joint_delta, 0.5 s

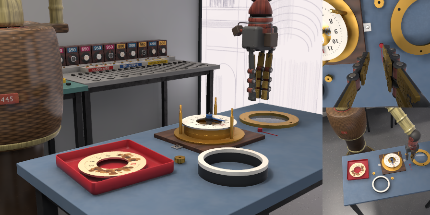R joints -55 56 21 52 0 51 42, 466 633 114, 0 0 -100, -24 97 0, 27. Torso joints 404. Camera 1341 -67 334, -88 41 -23, 43 91 -1

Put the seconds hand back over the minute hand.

R495584488442501482489500
